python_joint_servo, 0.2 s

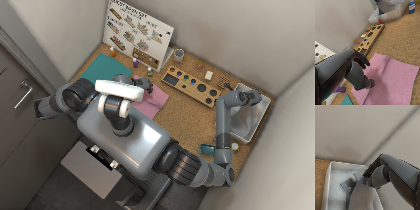R joints 17 34 -32 92 -9 -71 74, 630 -300 151, 17 -12 -98, 82 -53 20, 1, tips 14 36 124, 24 52 125, 6 55 126, -13 47 121. L joints -29 43 -31 135 7 -51 19, 344 179 101, -1 0 -100, -91 42 1, 45, tips 17 -16 123, 26 -77 125, 6 -77 124, -15 -77 121. Torso joints 794. Base. Camera -70 -226 1408, 29 22 -93, 60 -80 0
right.servo_j([0.293, 0.593, -0.557, 1.608, -0.155, -1.239, 1.291])
right.gripper.move(0.001)
right.move_thumb(0.014, 0.036, 0.124)
right.move_index(0.024, 0.052, 0.125)
right.move_middle(0.006, 0.055, 0.126)
right.move_ring(-0.013, 0.047, 0.121)
left.servo_j([-0.504, 0.745, -0.534, 2.349, 0.116, -0.892, 0.337])
left.gripper.move(0.045)
left.move_thumb(0.017, -0.016, 0.123)
left.move_index(0.026, -0.077, 0.125)
left.move_middle(0.006, -0.077, 0.124)
left.move_ring(-0.015, -0.077, 0.121)
torso.move(0.794)
base.move(0.000, 0.000, 0.000)

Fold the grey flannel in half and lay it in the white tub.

right.servo_j([0.294, 0.594, -0.567, 1.596, -0.157, -1.228, 1.304])
right.gripper.move(0.000)
right.move_thumb(0.021, 0.073, 0.106)
right.move_index(0.022, 0.029, 0.114)
right.move_middle(0.006, 0.042, 0.120)
left.servo_j([-0.500, 0.752, -0.544, 2.335, 0.108, -0.877, 0.350])
left.move_index(0.027, -0.077, 0.125)
left.move_ring(-0.016, -0.077, 0.121)
torso.move(0.808)
